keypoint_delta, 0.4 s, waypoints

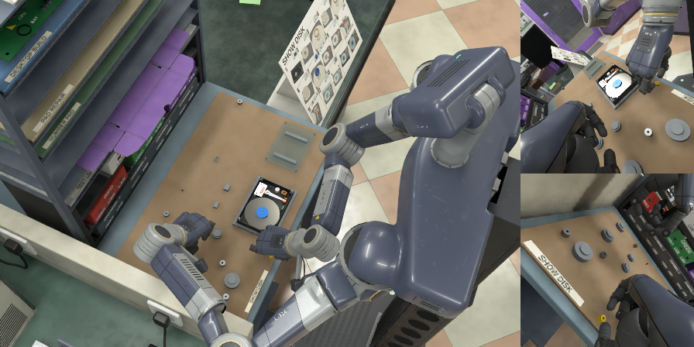R 67 1459 562, 5 98 17, -96 0 27, 9, tips 17 30 107, 18 64 108, 7 43 74, -9 40 66, -21 39 60. L -114 1376 555, 0 100 0, -58 0 -82, 10, tips 17 -29 106, 18 -65 107, 6 -43 74, -10 -40 66, -21 -39 60. Base. Camera 2359, 2 88 48, 100 -3 0

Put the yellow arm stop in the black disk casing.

R501508500503500499494500501t500500500i500500500m500500500r500500500l500500500 L500500500500500501500500501t500500500i500500500m500500500r500500500l501500499 B500500500
